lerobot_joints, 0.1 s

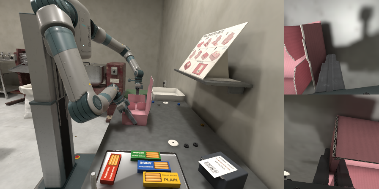R joints 25 26 -84 115 -9 -90 87, 442 -75 26, 59 -4 -81, 6 100 -1, 9. L joints 64 53 -108 106 71 -46 54, 463 256 44, -2 -27 -96, 5 96 -27, 0. Torso joints 880. Base. Camera 418 -889 461, 7 96 -28, 100 -6 6
{"right_j1.pos": 25.1, "right_j2.pos": 26.4, "right_j3.pos": -84.1, "right_j4.pos": 115.4, "right_j5.pos": -8.6, "right_j6.pos": -90.4, "right_j7.pos": 87.3, "right_grip.pos": 7, "left_j1.pos": 64.0, "left_j2.pos": 53.3, "left_j3.pos": -108.3, "left_j4.pos": 106.4, "left_j5.pos": 71.0, "left_j6.pos": -45.8, "left_j7.pos": 54.3, "left_grip.pos": 0, "t1.pos": 879.6, "forward.pos": 0.0, "left.pos": 0.0, "turn_left.pos": 0.0}

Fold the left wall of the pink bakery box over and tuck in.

{"right_j1.pos": 25.2, "right_j2.pos": 26.0, "right_j3.pos": -84.0, "right_j4.pos": 115.1, "right_j5.pos": -8.3, "right_j6.pos": -90.4, "right_j7.pos": 87.2, "right_grip.pos": 0, "left_j1.pos": 62.1, "left_j2.pos": 56.2, "left_j3.pos": -106.3, "left_j4.pos": 104.1, "left_j5.pos": 86.6, "left_j6.pos": -37.2, "left_j7.pos": 37.9, "left_grip.pos": 0, "t1.pos": 879.7, "forward.pos": 0.0, "left.pos": 0.0, "turn_left.pos": 0.0}
